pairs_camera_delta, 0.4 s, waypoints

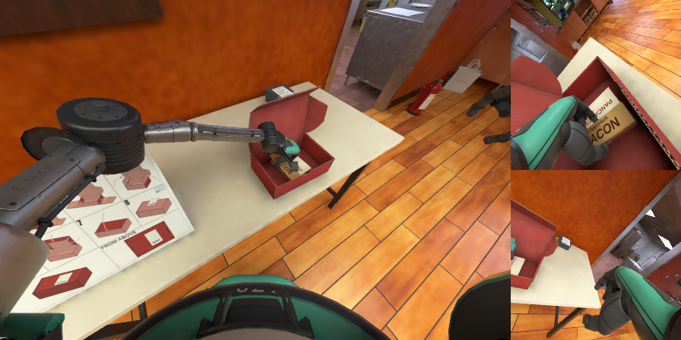R 467 -93 347, -2 34 94, -10 -94 34, 32, tips 15 15 125, 15 79 125, 6 44 74, -10 40 66, -22 39 60. L 113 -25 655, -9 50 86, -84 43 -34, 27, tips 14 -16 124, 15 -71 125, 6 -45 63, -10 -43 56, -22 -42 51. Base. Head 0 48. Camera 1347, 0 -62 -79

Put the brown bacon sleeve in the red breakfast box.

R: position x=+0 y=+0 z=+0 grip=-1 thumb thumb_x=+0 thumb_y=+0 thumb_z=+0 index index_x=+0 index_y=+0 index_z=+0 middle middle_x=+0 middle_y=+0 middle_z=+0 ring ring_x=+0 ring_y=+0 ring_z=+0 little little_x=+0 little_y=+0 little_z=+0 | L: position x=+0 y=+4 z=+5 rotation rx=+0.2 ry=-0.1 rz=-0.1 grip=-15 thumb thumb_x=+1 thumb_y=-8 thumb_z=-1 index index_x=+1 index_y=+7 index_z=-1 middle middle_x=+0 middle_y=+0 middle_z=+1 ring ring_x=+0 ring_y=+0 ring_z=-1 little little_x=+0 little_y=+0 little_z=+0 | base forward=+0 left=+0 turn_left=+0.0
